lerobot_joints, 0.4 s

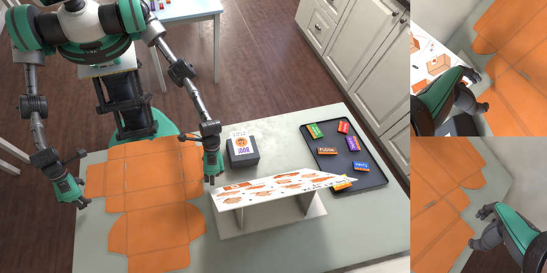R joints 56 13 -33 68 28 -84 16, 630 -123 67, -22 -3 -97, 96 16 -22, 59, tips 15 9 124, 24 82 126, 6 85 125, -10 40 66, -21 39 60. L joints 57 26 -15 52 35 -75 -17, 654 366 55, -17 5 -98, -97 18 18, 59, tips 15 -9 124, 24 -82 126, 6 -85 125, -10 -40 66, -21 -39 60. Torso joints 256. Base. Camera 1010 297 927, -51 9 -86, 23 97 -4
{"right_j1.pos": 56.4, "right_j2.pos": 13.1, "right_j3.pos": -33.4, "right_j4.pos": 68.3, "right_j5.pos": 28.1, "right_j6.pos": -83.5, "right_j7.pos": 15.6, "right_grip.pos": 61, "right_thumb_x.pos": 15.3, "right_thumb_y.pos": 9.4, "right_thumb_z.pos": 124.4, "right_index_x.pos": 23.8, "right_index_y.pos": 81.7, "right_index_z.pos": 125.6, "right_middle_x.pos": 6.0, "right_middle_y.pos": 84.7, "right_middle_z.pos": 125.3, "right_ring_x.pos": -10.1, "right_ring_y.pos": 39.8, "right_ring_z.pos": 66.2, "right_little_x.pos": -21.1, "right_little_y.pos": 38.9, "right_little_z.pos": 60.0, "left_j1.pos": 57.0, "left_j2.pos": 26.4, "left_j3.pos": -14.5, "left_j4.pos": 52.4, "left_j5.pos": 35.0, "left_j6.pos": -74.9, "left_j7.pos": -16.7, "left_grip.pos": 61, "left_thumb_x.pos": 15.3, "left_thumb_y.pos": -9.4, "left_thumb_z.pos": 124.4, "left_index_x.pos": 23.7, "left_index_y.pos": -81.8, "left_index_z.pos": 125.6, "left_middle_x.pos": 5.8, "left_middle_y.pos": -84.5, "left_middle_z.pos": 125.3, "left_ring_x.pos": -9.7, "left_ring_y.pos": -39.7, "left_ring_z.pos": 66.4, "left_little_x.pos": -21.0, "left_little_y.pos": -38.9, "left_little_z.pos": 60.1, "t1.pos": 255.6, "forward.pos": 0.0, "left.pos": 0.0, "turn_left.pos": 0.0}

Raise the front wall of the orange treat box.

{"right_j1.pos": 55.6, "right_j2.pos": 13.3, "right_j3.pos": -33.5, "right_j4.pos": 68.7, "right_j5.pos": 27.9, "right_j6.pos": -83.0, "right_j7.pos": 15.8, "right_grip.pos": 55, "right_thumb_x.pos": 15.3, "right_thumb_y.pos": 14.0, "right_thumb_z.pos": 124.3, "right_index_x.pos": 23.8, "right_index_y.pos": 79.6, "right_index_z.pos": 125.6, "right_middle_x.pos": 6.0, "right_middle_y.pos": 79.6, "right_middle_z.pos": 125.4, "right_ring_x.pos": -10.3, "right_ring_y.pos": 40.2, "right_ring_z.pos": 66.1, "right_little_x.pos": -21.1, "right_little_y.pos": 38.9, "right_little_z.pos": 59.1, "left_j1.pos": 56.3, "left_j2.pos": 26.4, "left_j3.pos": -14.5, "left_j4.pos": 52.5, "left_j5.pos": 35.0, "left_j6.pos": -74.2, "left_j7.pos": -16.7, "left_grip.pos": 55, "left_thumb_x.pos": 15.3, "left_thumb_y.pos": -14.1, "left_thumb_z.pos": 124.3, "left_index_x.pos": 23.7, "left_index_y.pos": -79.7, "left_index_z.pos": 125.6, "left_middle_x.pos": 5.8, "left_middle_y.pos": -79.4, "left_middle_z.pos": 125.3, "left_ring_x.pos": -9.8, "left_ring_y.pos": -39.7, "left_ring_z.pos": 66.2, "left_little_x.pos": -21.0, "left_little_y.pos": -38.9, "left_little_z.pos": 59.1, "t1.pos": 255.5, "forward.pos": 0.1, "left.pos": 0.0, "turn_left.pos": 0.0}
